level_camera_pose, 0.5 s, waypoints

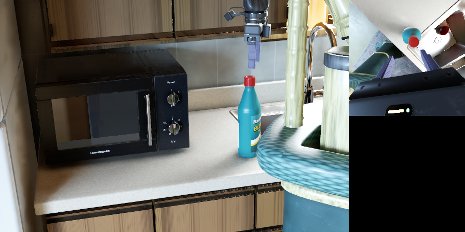R 228 416 1549, -1 100 2, 30 -1 96, 70. Camera 913, -1 35 93, 100 4 0
R557604637499600502530499596070

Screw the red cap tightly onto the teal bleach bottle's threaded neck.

R559600630499600501530499596070
